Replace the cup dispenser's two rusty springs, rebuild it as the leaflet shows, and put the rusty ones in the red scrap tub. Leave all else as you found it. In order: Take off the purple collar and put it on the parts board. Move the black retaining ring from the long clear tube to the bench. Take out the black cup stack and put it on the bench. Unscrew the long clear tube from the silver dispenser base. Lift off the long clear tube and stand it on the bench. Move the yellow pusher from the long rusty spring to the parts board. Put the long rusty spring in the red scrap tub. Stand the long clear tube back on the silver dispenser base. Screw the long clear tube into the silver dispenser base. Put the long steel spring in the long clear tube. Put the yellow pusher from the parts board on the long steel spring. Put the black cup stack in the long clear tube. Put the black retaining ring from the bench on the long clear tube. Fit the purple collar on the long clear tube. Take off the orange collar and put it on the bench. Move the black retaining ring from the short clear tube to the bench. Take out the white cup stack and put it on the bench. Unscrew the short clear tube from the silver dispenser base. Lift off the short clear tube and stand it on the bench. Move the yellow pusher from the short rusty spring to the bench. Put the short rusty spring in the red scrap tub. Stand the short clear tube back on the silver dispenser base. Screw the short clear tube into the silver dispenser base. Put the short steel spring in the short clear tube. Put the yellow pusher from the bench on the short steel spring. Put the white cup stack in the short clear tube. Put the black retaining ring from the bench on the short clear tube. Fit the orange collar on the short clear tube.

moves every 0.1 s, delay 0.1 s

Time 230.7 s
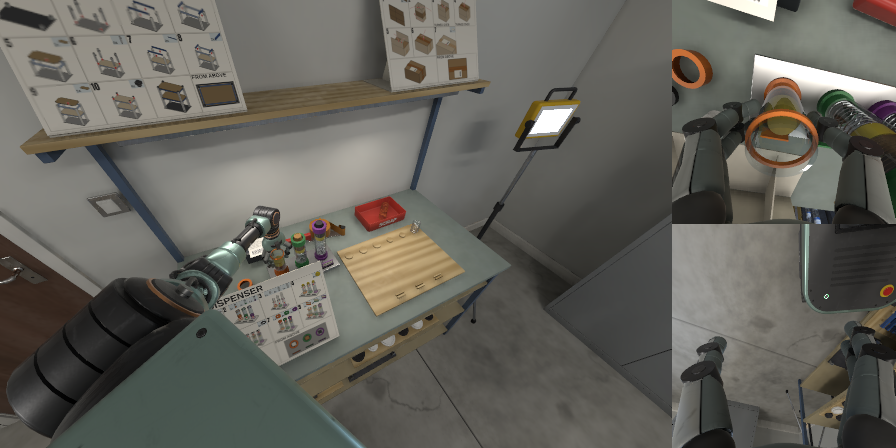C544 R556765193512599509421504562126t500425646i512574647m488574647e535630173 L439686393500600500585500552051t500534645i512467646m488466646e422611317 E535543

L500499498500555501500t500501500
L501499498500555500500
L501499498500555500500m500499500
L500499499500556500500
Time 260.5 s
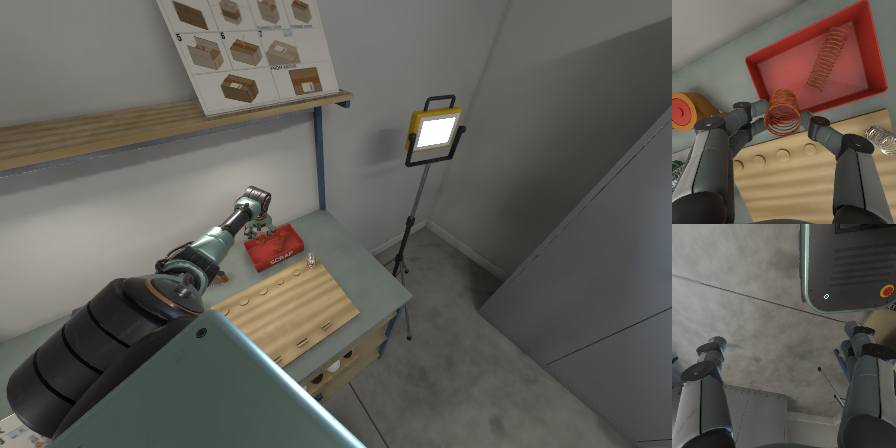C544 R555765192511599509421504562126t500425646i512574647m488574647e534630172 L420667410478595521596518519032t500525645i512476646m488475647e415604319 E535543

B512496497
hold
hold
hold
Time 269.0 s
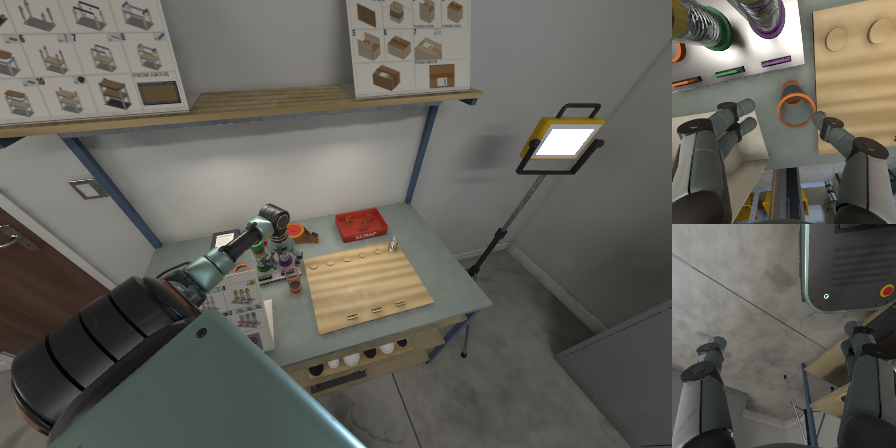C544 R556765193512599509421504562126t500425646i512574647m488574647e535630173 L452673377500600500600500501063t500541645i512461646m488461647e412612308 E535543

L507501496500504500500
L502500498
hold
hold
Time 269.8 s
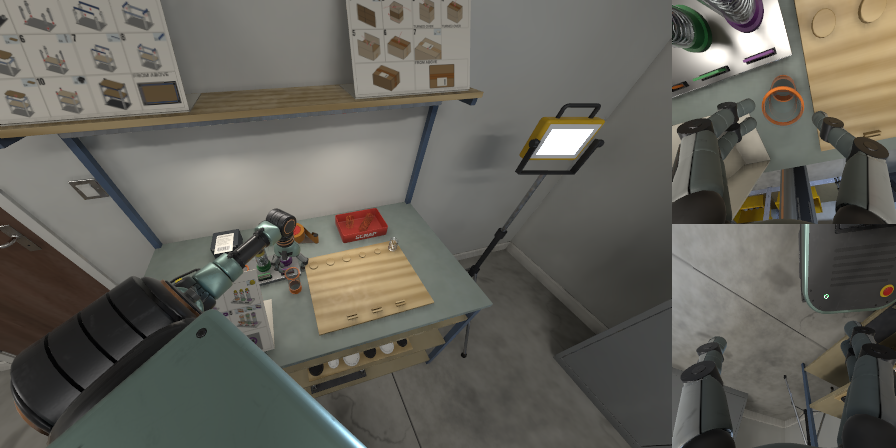C544 R556765193512599509421504562126t500425646i512574647m488574647e535630173 L455677375500600500600500493063t500541645i512461646m488461647e416615307 E535543

L500532499
L501531499
L501524499
L500516499
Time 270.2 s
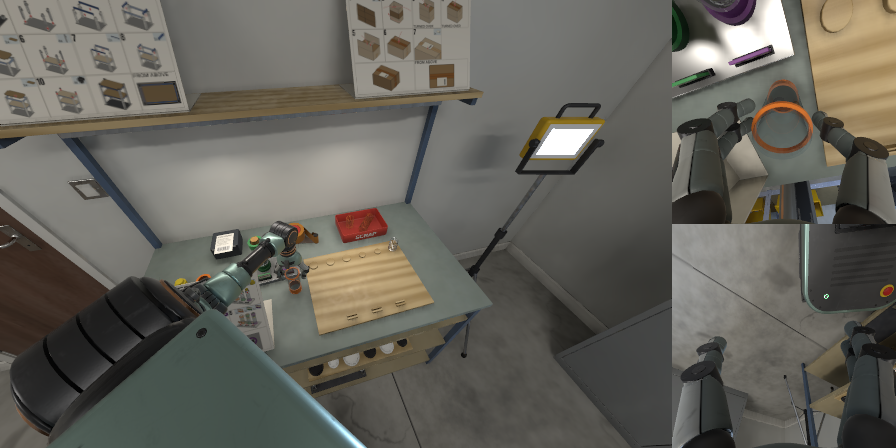C544 R556765193512599509421504562126t500425646i512574647m488574647e535630173 L456690375500600499600500494063t500541645i512461646m488461647e422620305 E535543

L500508498
hold
hold
hold
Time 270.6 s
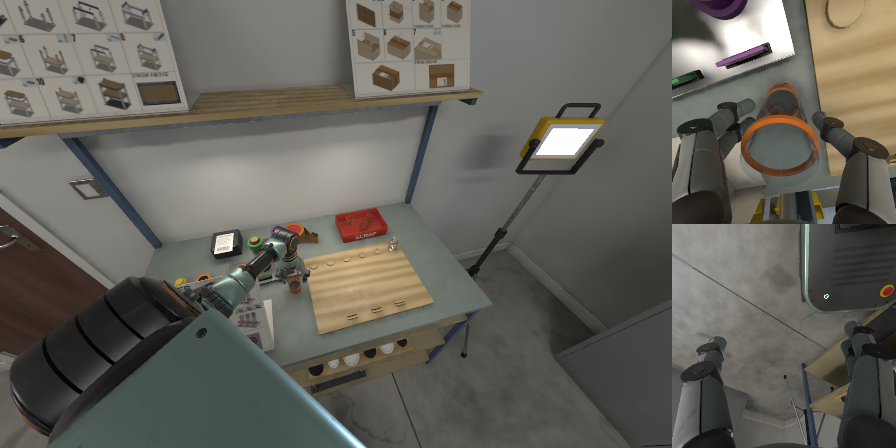C544 R556765193512599509421504562126t500425646i512574647m488574647e535630173 L456695375500600500600500493063t500541645i512461646m488461647e424621304 E535543

Lt500492500i500508500m500508500
Lt500488500i500512500m500512500
Lt500488500i500512500m500512500
Lt500492500
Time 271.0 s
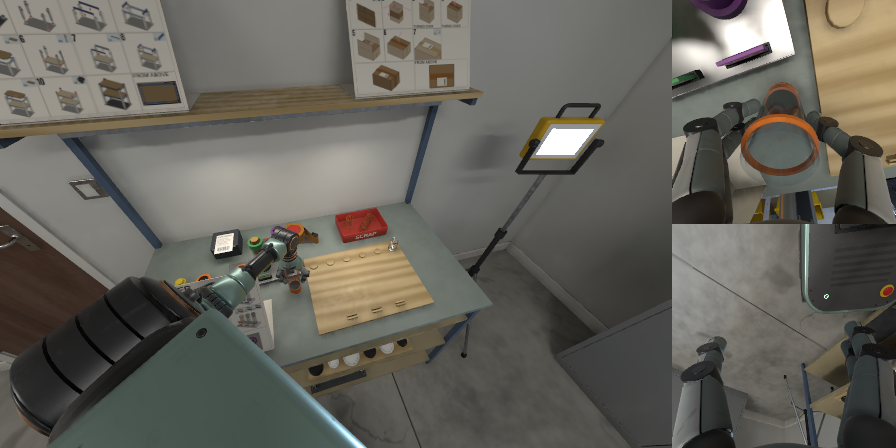C544 R556765193512599509421504562126t500425646i512574647m488574647e535630173 L456695375500600500600500494047t500532646i512468647m488469647e424621304 E535543

Lt500495499i500502499m500503499
Lt500486495i500509497m500510497
Lt500477492i500516495m500517495
hold
Lt500477492i500519495m500520494
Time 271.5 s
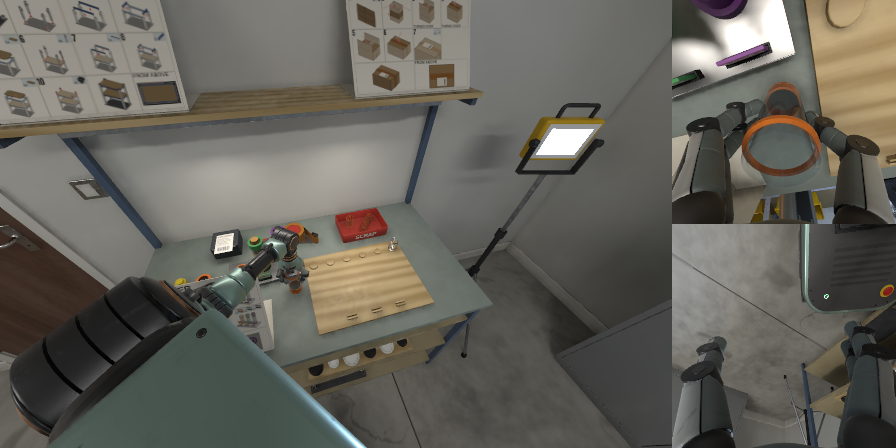C544 R556765193512599509421504562126t500425646i512574647m488574647e535630173 L456695375500600500600500494043t500530645i512470646m488470647e424621304 E535543

hold
hold
L500490500
L499480500
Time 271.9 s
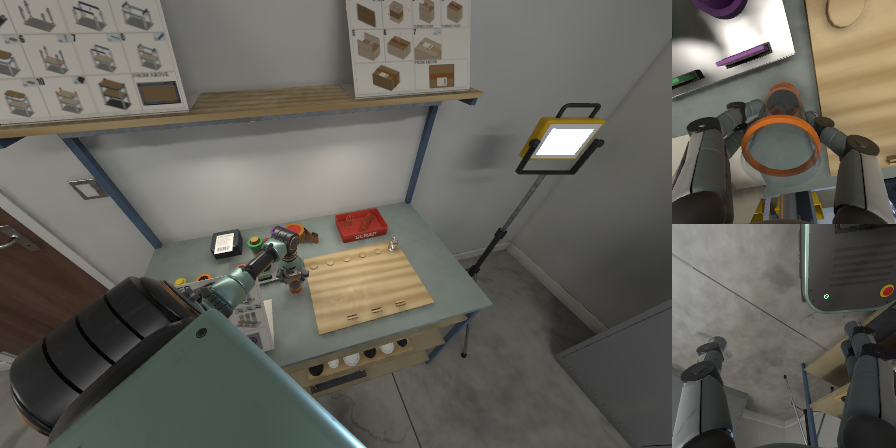C544 R556765193512599509421504562126t500425646i512574647m488574647e535630173 L456695375500600500600500494042t500529645i512470646m488470646e424621304 E535543

L495468502498500501500
L490459504495500501500
L478455507492499502500
L465459507489498504500
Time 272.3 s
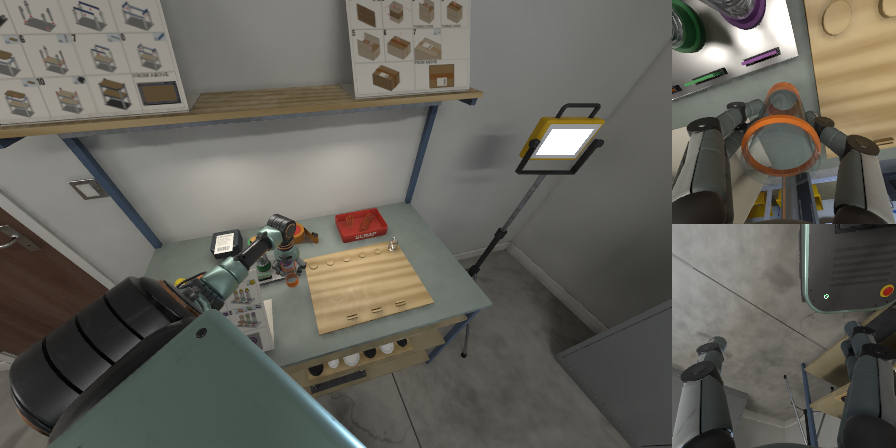C544 R556765193512599509421504562126t500425646i512574647m488574647e535630173 L452681377499600496600501493042t500529645i512470646m488470646e419617307 E535543

L454467504489496504500
L449477500491493503500
L445483498495488503500
L442487498499482503500
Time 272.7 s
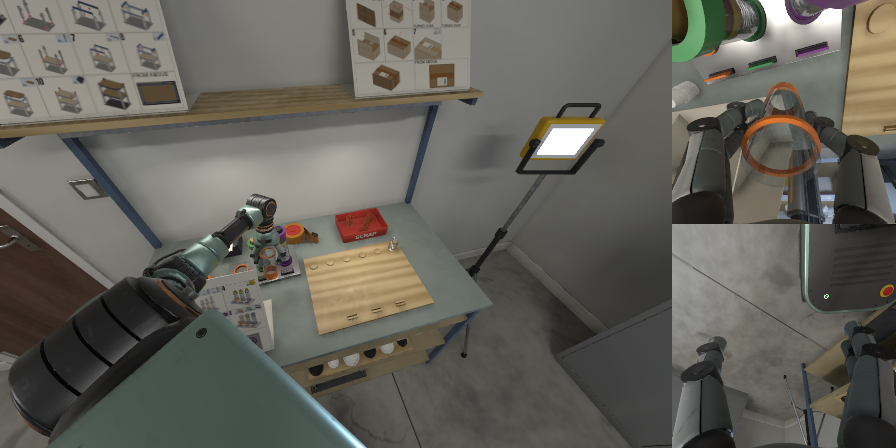C544 R556765193512599509421504562126t500425646i512574647m488574647e535630173 L433669378495598481600506501042t500529645i512470646m488470646e410606314 E535543

L442491500504475502500
L445494504509470501500
L451499510512466500500
L459504515513463498500
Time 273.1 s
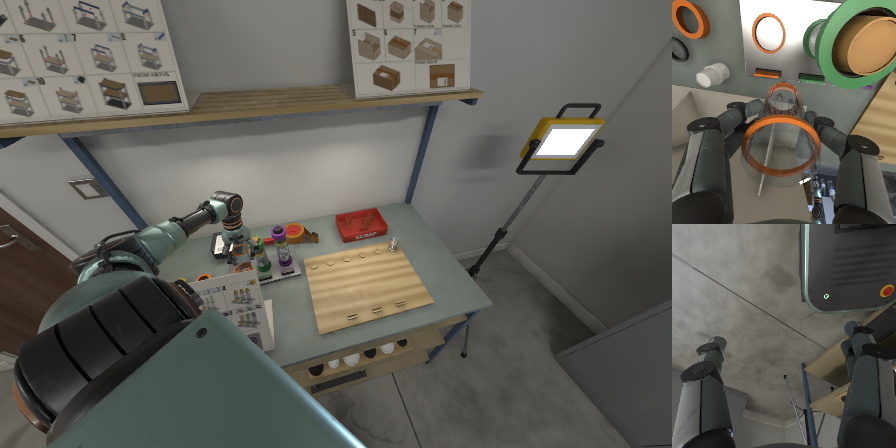C544 R556765193512599509421504562126t500425646i512574647m488574647e535630173 L409666380498599487592506539042t500529645i512470646m488470646e394589313 E535543

L469512519513464496500
L475519522512468495500
L483528519510479495500
L490533515507490497500
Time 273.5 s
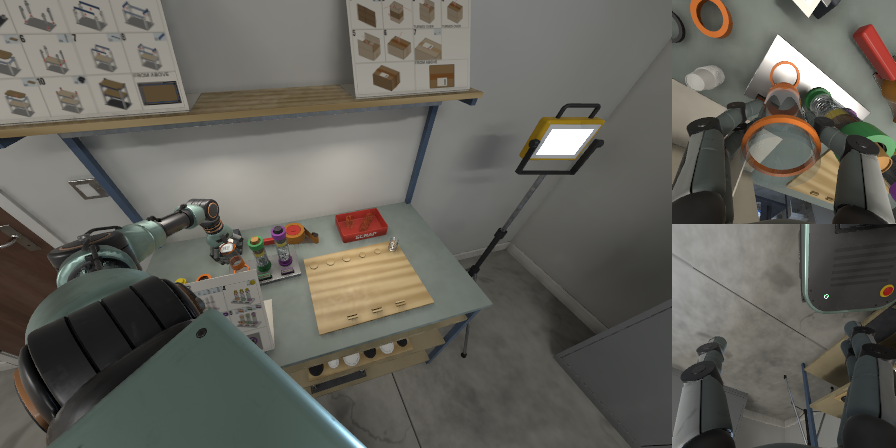C544 R556765193512599509421504562126t500425646i512574647m488574647e535630173 L396673389507600506562491578042t500529645i512470646m488470646e390583312 E535543

L498530508504497499500
L502521502
L502509499
L502502498
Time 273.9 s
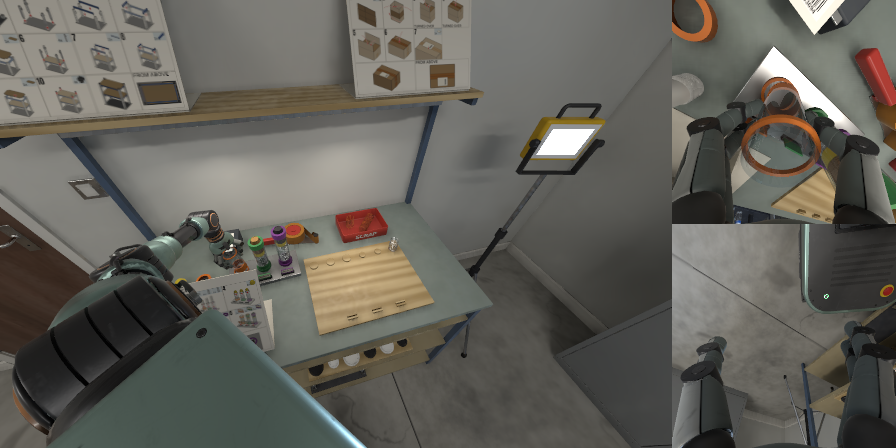C544 R556765193512599509421504562126t500425646i512574647m488574647e535630173 L394684392509599511557486581042t500529645i512470646m488470646e398595312 E535543

hold
hold
L501502499
L501505499499500500500
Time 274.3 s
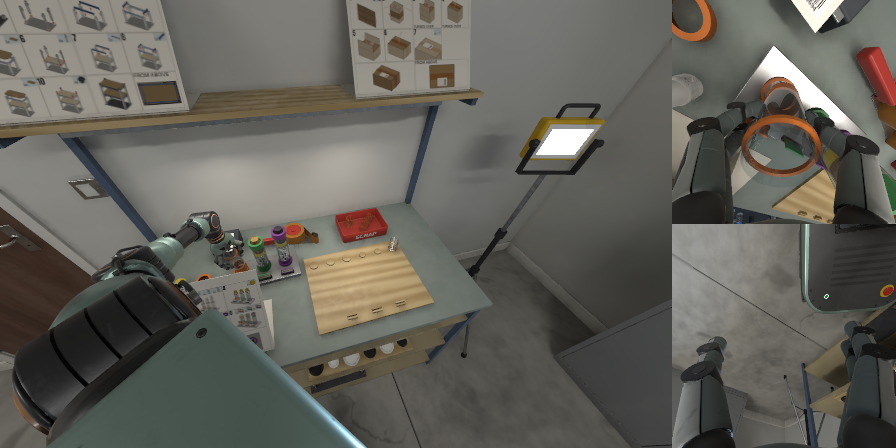C544 R556765193512599509421504562126t500425646i512574647m488574647e536630173 L394684392508599512557486581042t500529645i512470646m488470646e399596313 E535543

L501504499
L500502499
L499500497
L498499495
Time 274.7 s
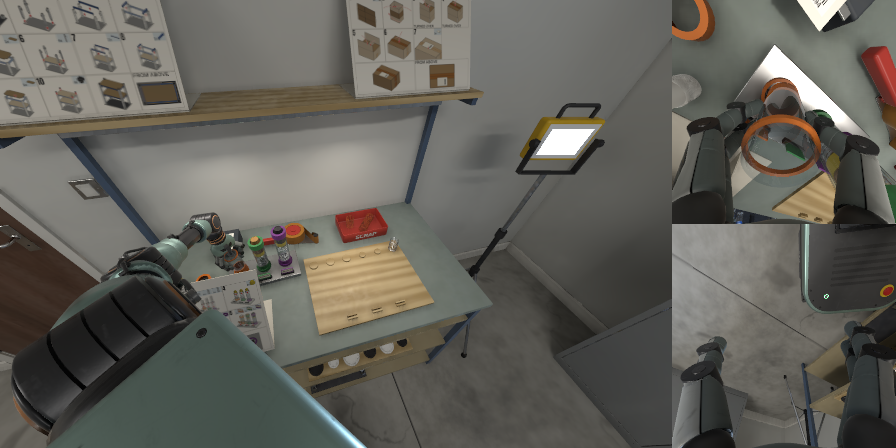C544 R556765193512599509421504562126t500425646i512574647m488574647e535630173 L394686392508599511557487581042t500529645i512470646m488470646e401597313 E535543

L498498495
L498499496
L500499498499500501500
L501499500497500502500
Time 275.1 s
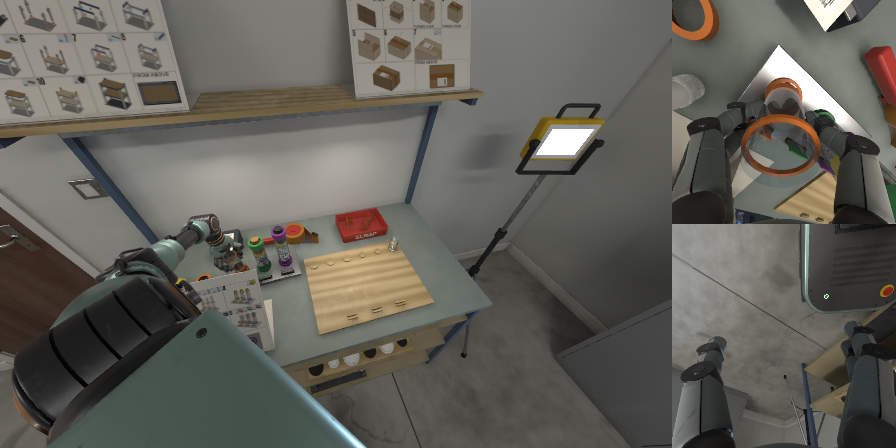C544 R556765193512599509421504562126t500425646i512574647m488574647e535630173 L393687391508599511557486581042t500530645i512471646m488470646e400597312 E535543

L502499502495500503500
L503500502494500504500
L503500502495500504500
L503500502495500504500
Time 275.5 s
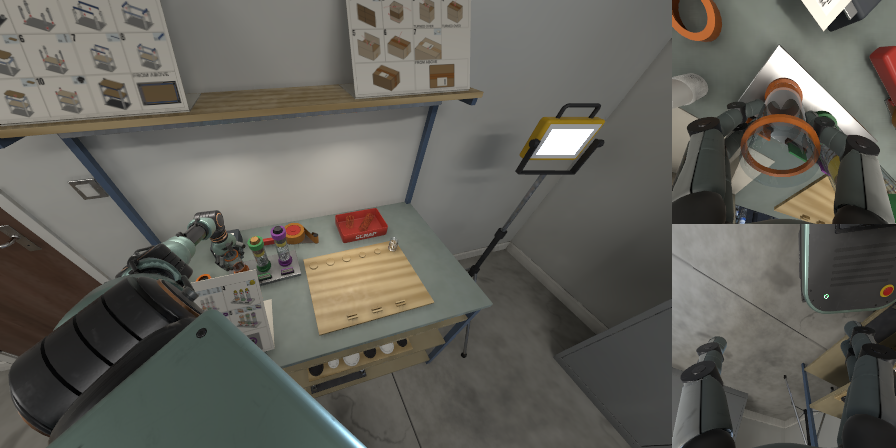C544 R556765193512599509421504562126t500425646i512574647m488574647e535630173 L394687392504600504558494581042t500530645i512471646m488470646e405598316 E535543

L502500502496500503500
L503501502497500502500
hold
hold
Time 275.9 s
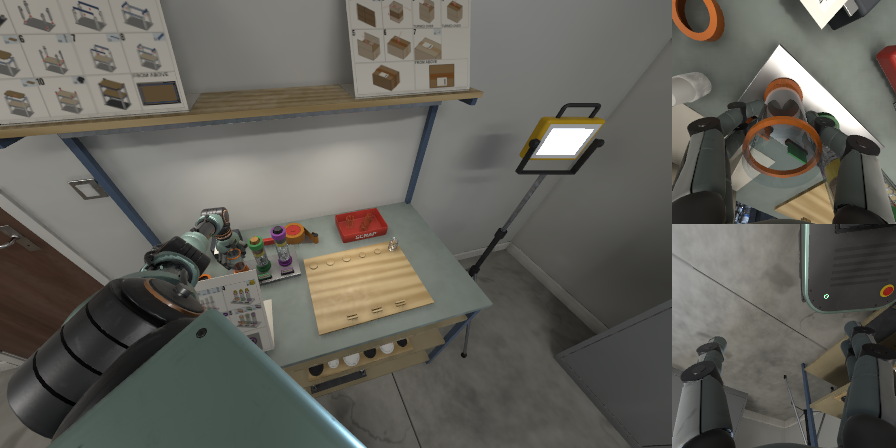C544 R556765193512599509421504562126t500425646i512574647m488574647e535630173 L395687393500600499558501581042t500530645i512471646m488471646e412599322 E535543

hold
L500499499500504500500
L500499499500509500500
L500500499500515500500
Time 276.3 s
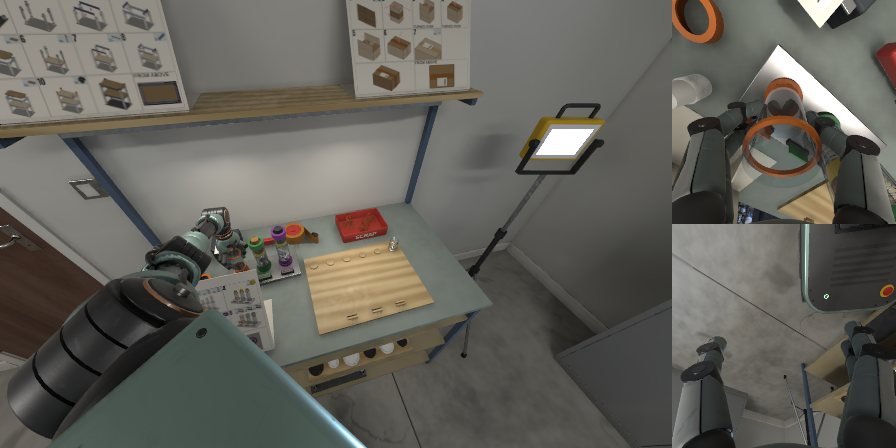C544 R556765193512599509421504562126t500425646i512574647m488574647e535630173 L395687393500600499561501579042t500530645i512471646m488471646e413599323 E535543

L501500499500521500500
L501500499500531500500
L501500499500540500500
L501500499500548500500
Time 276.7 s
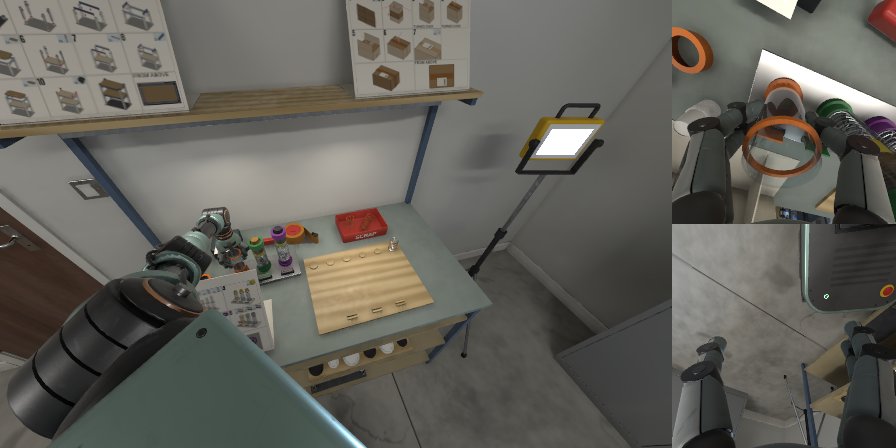C544 R556765193512599509421504562126t500425646i512574647m488574647e535630173 L395687393500600499586501551042t500530645i512471646m488471646e413599323 E535543

L501500499500552500500
L501500499500555500500
L500500499500557500500
L500500499500556500500
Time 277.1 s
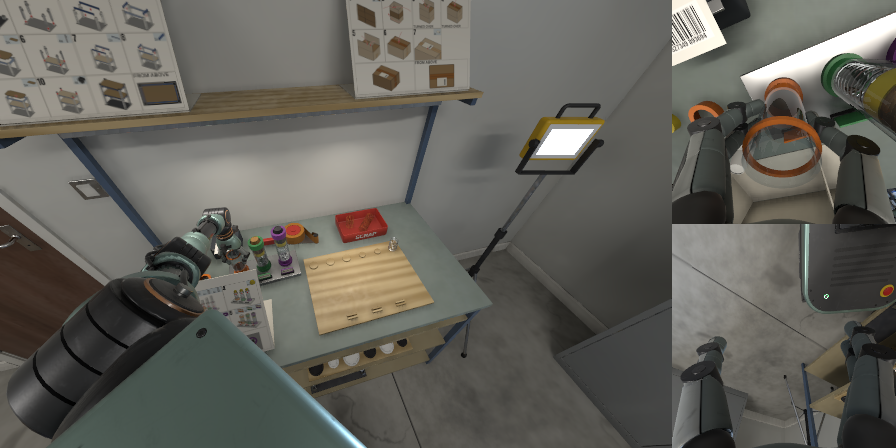C544 R556765193512599509421504562126t500425646i512574647m488574647e535630173 L395687393499600499598501479042t500530645i512471646m488471646e412599322 E535543

L500500498500556500500
L500500499500555500500
L500500499500556500500
L500500499501556500500
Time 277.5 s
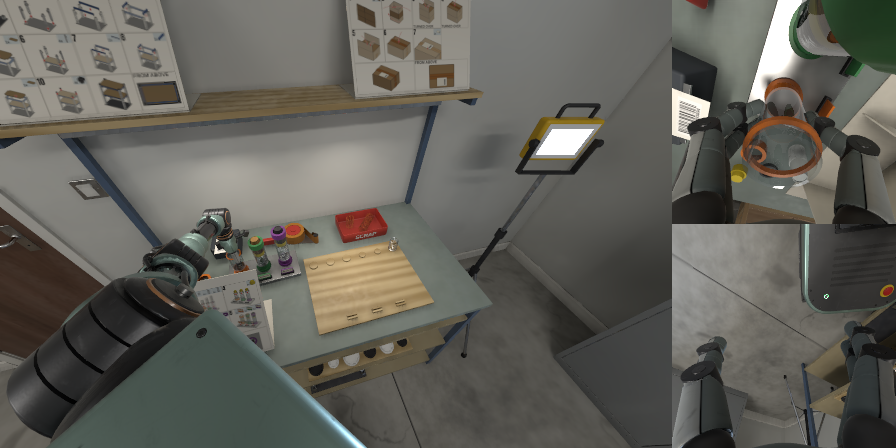C544 R556765193512599509421504562126t500425646i512574647m488574647e535630173 L395687393499600500552500414042t500530645i512471646m488471646e411600321 E535543

L500500499501556500500
L500500499500555500500
L500500499500555500500
L500500499500556500500
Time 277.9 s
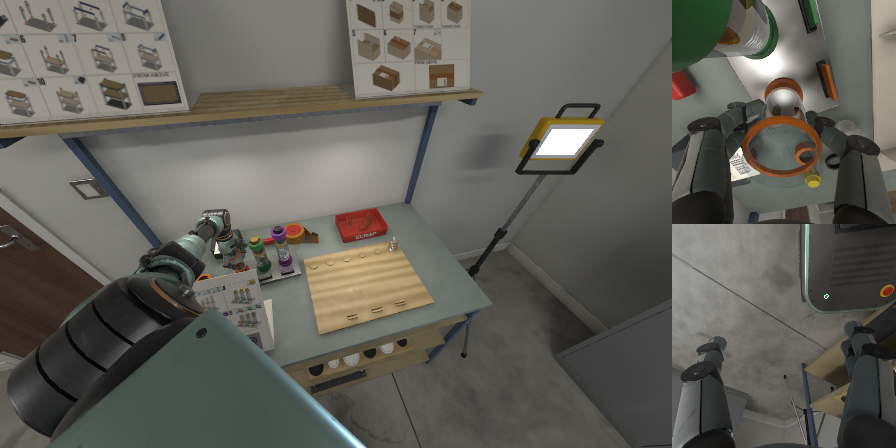C544 R556765193512599509421504562126t500425646i512574647m488574647e535630173 L395687393499600501474501404042t500530645i512471646m488471646e410600320 E535543

L500500499500556500500
L500500500500555500500
L500500500500555500500
L500500500501557500500
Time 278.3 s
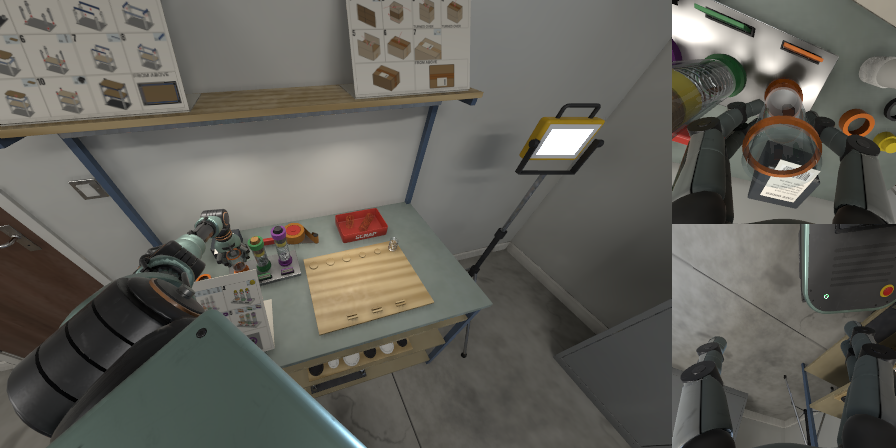C544 R556765193512599509421504562126t500425646i512574647m488574647e535630173 L395688393500600501412501453042t500530645i512471646m488471646e410600320 E535543

L500500500501556500500
L500500500500556500500
L500500500500555500500
L500500500500556500500
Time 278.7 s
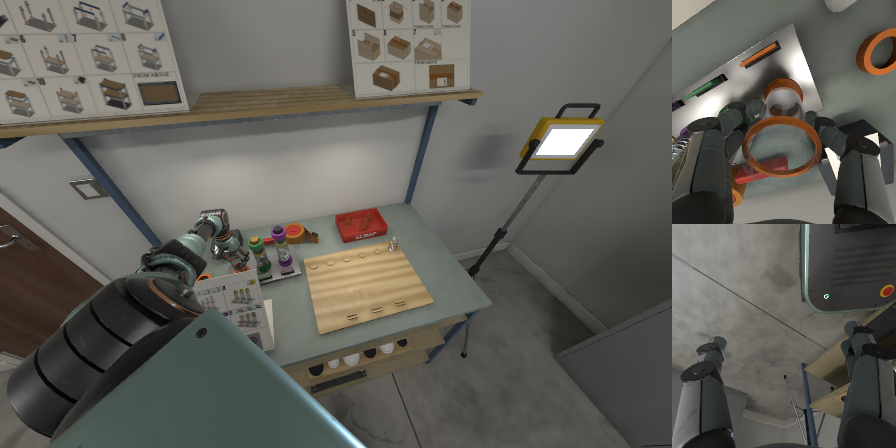C544 R556765193512599509421504562126t500425646i512574647m488574647e535630173 L395688393501600501405501531042t500530645i512471646m488471646e411599321 E535543

L500500500500555500500
L501500500500545500500
L501500500500533500500
L501500499501522500500
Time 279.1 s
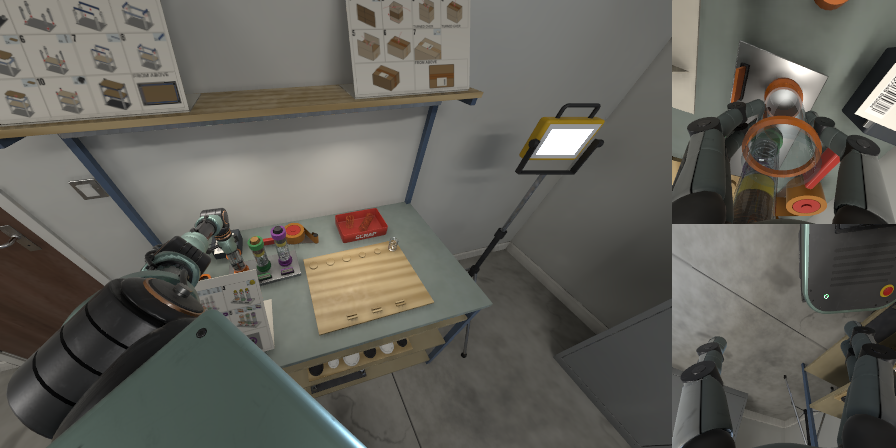C544 R556765193512599509421504562126t500425646i512574647m488574647e535630173 L394688393502600500448501586042t500530645i512471646m488471646e412599322 E535543

L501499499501513500500
L500499499500506500500
hold
hold
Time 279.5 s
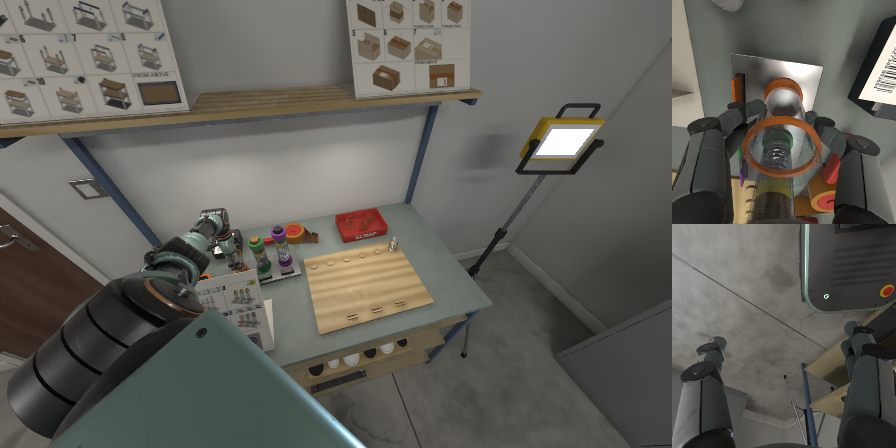C544 R556765193512599509421504562126t500425646i512574647m488574647e535630173 L395688393502600500464501593042t500530645i512471646m488471646e412599322 E535543

L501500499500498501500t500482495i500513497m500514497
L501500499500496501500t500494498i500505499m500505499
L501500499500495501500t500501500i500499500m500499500
L501500499500495501500t500502500i500498500m500498500
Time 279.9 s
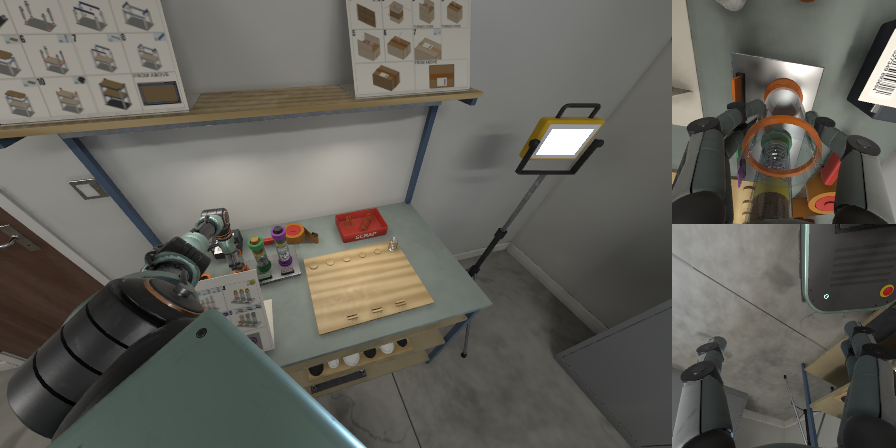C544 R556765193512599509421504562126t500425646i512574647m488574647e535630173 L395688393501600500461500592043t500531645i512471646m488470646e412599322 E535543

L500500499500493500500t500503500i500497500m500497500
L500499499501490500500
L501498500501483500500t500502500i500498500
L501498499500474500500t500501500
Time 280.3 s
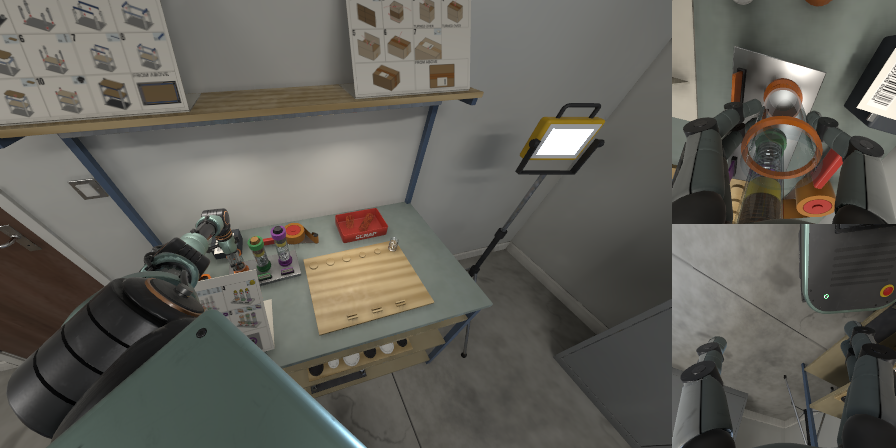C544 R556765193512599509421504562126t500425646i512574647m488574647e535630173 L395688393500600500449500586049t500534645i512468646m488467646e412599321 E535543

L501498498500461500500
L500498498500450500500
L500498498500445500500i500499500m500499500
L500498498500444500500t500501500
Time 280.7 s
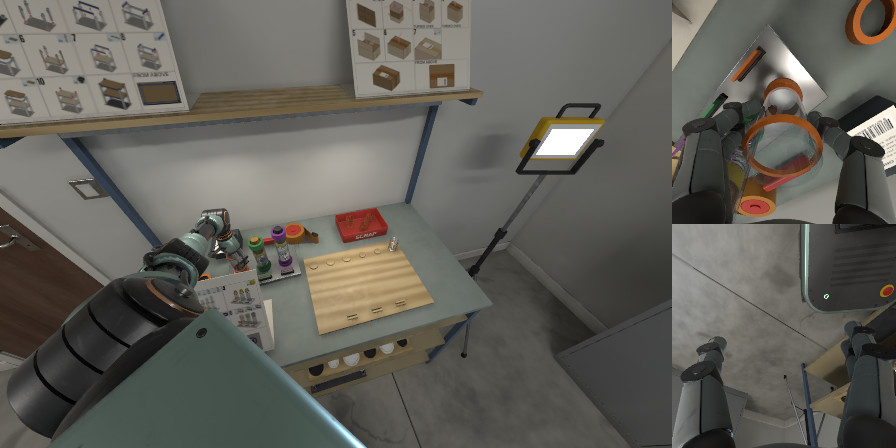C544 R556765193512599509421504562126t500425646i512574647m488574647e535630173 L395688393500600500409500541050t500534645i512467646m488467646e412599321 E535543

L500498498500444500500
L500498498500444500500t500501501
L501498498500444500500
L501498499500444500500
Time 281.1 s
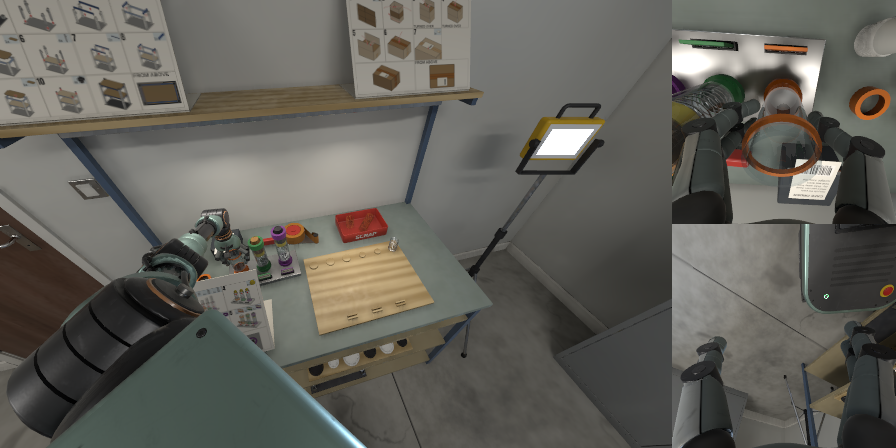C544 R556765193512599509421504562126t500425646i512574647m488574647e535630173 L395688393500600500408500461052t500535645i512466646m488466646e411599321 E535543

L501498499500443500500
L502498499500442500500
L501498498500444500500
L501498499500443500500
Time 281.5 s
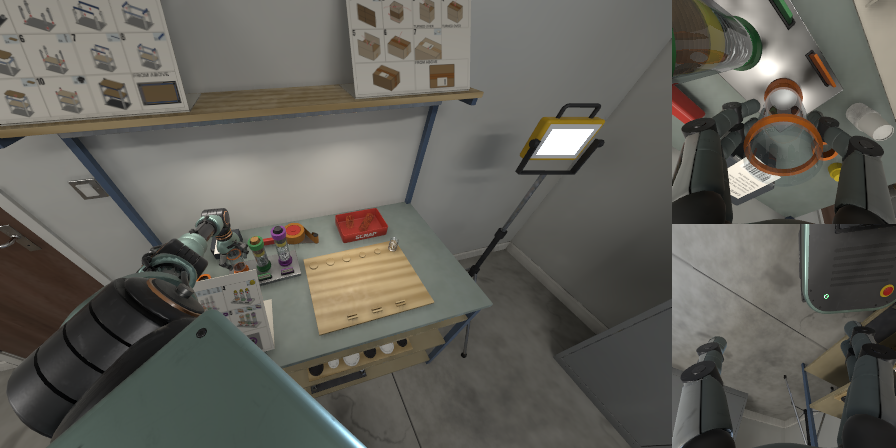C544 R556765193512599509421504562126t500425646i512574647m488574647e535630173 L395687393500600500468500405052t500536646i512466646m488466646e411599321 E535543

L501498499500443500500
L501498499501441500500
L501498499501441500500
L501498499500440500500
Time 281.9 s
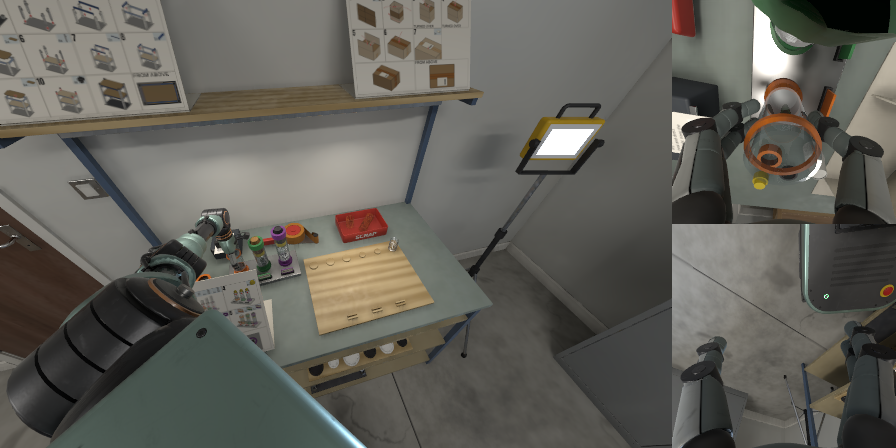C544 R556765193512599509421504562126t500425646i512574647m488574647e535630173 L395687393500600500549500413052t500536646i512466646m488466646e410599320 E535543

L501498500500441500500
L501498500500442500500
L500498500500441500500
L500498499500441500500
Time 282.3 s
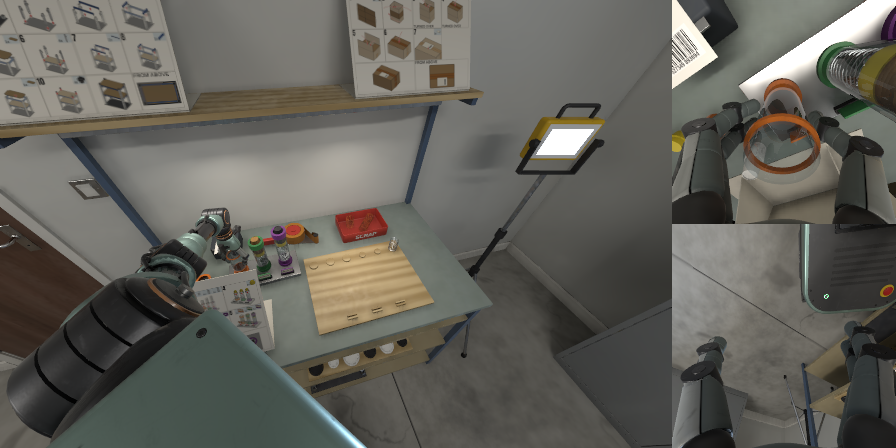C544 R556765193512599509421504562126t500425646i512574647m488574647e535630173 L395687393500600500598500482052t500536646i512466646m488466646e411599320 E535543

L500498499500441500500
L500498499500440500500
L500498499500441500500
L500498499500441500500
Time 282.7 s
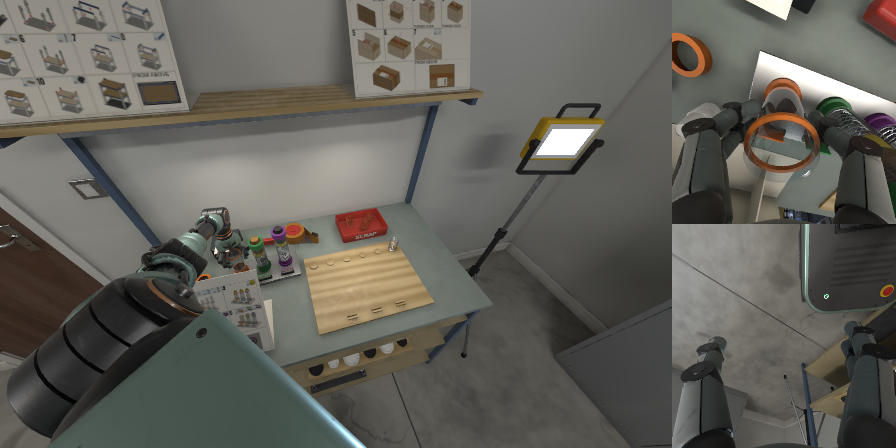C544 R556765193512599509421504562126t500425646i512574647m488574647e535630173 L395687393500600500577500563052t500536646i512466646m488466646e411599321 E535543

L500498499500446500500
L500498499500459500500
L500498499500471500500
L500498499500482500500
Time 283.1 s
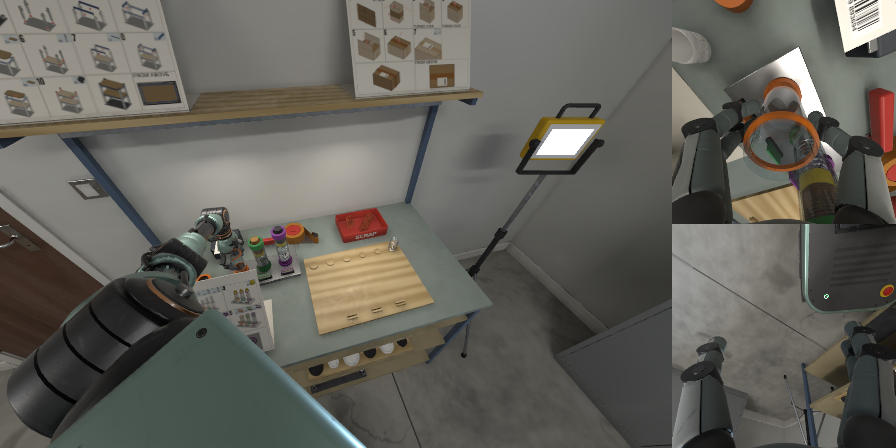C544 R556765193512599509421504562126t500425646i512574647m488574647e535630173 L395687393500600500518500598052t500536646i512466646m488466646e411599321 E535543

L500498499500490500500
hold
hold
L500499498500502501500t500496500i500503501m500503501
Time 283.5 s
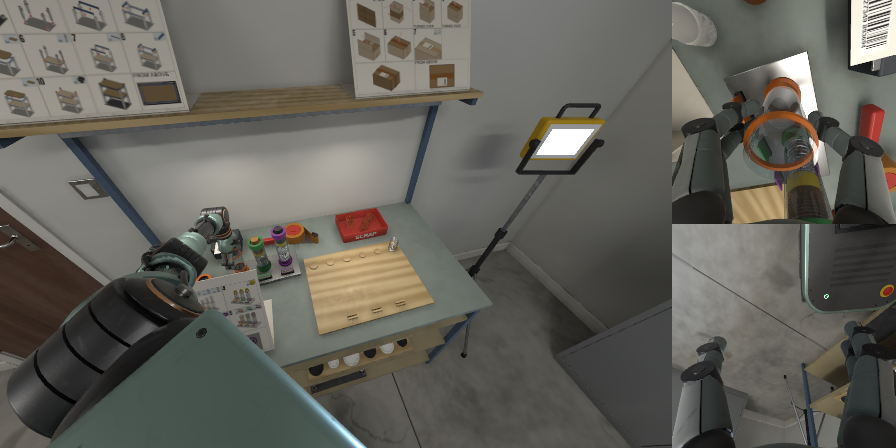C544 R556765193512599509421504562126t500425646i512574647m488574647e535630173 L395686393501600500505500600052t500536646i512466646m488466646e411599321 E535543

L501499498500504501500t500488500i500511501m500511501
L501499499500505500500t500494499i500504500m500504500
L500498499500505500500t500487496i500510497m500510497
L500499499500507500500t500479492i500516495m500516495
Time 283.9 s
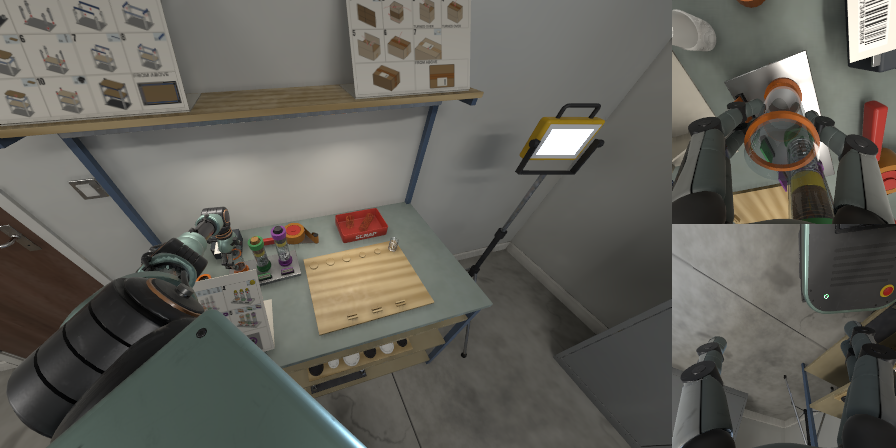C544 R556765193512599509421504562126t500425646i512574647m488574647e535630173 L395686393500600500510500599045t500531646i512469647m488469647e411599321 E535543

L501498499500510500500t500477492i500518495m500518495
L501498499501517500500t500476492i500519495m500520495
L501498499501526500500
L501498499500541500500
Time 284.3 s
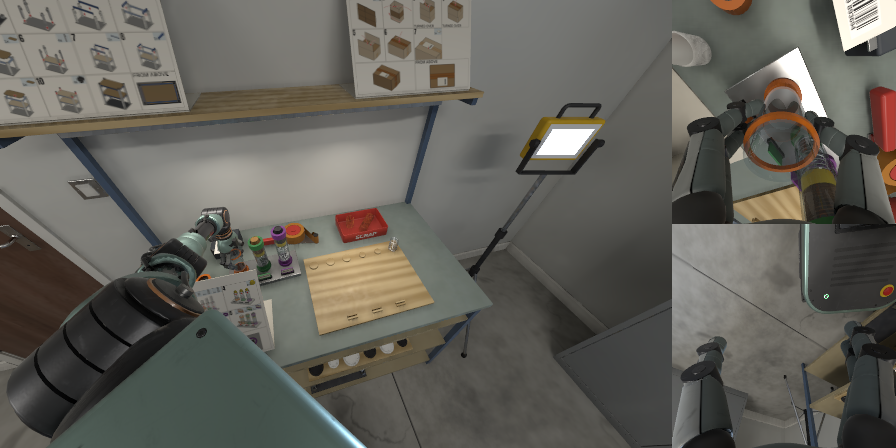C544 R556765193512599509421504562126t500425646i512574647m488574647e535630173 L395687393500600500530500595042t500529645i512471646m488470646e411599320 E535543

L501498499500553500500
L501498499500557500500
L501498499500560500500
L501498499500561500500
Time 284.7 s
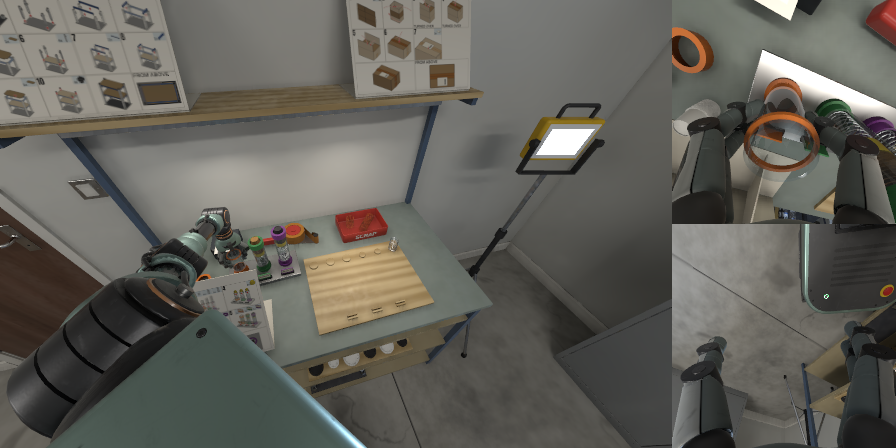C544 R556765193512599509421504562126t500425646i512574647m488574647e535630173 L395687393500600499587500548042t500529645i512471646m488470646e411599321 E535543

L500498499501559499500
L500498499501560499500
L500498499500560500500
L500498499500560500500
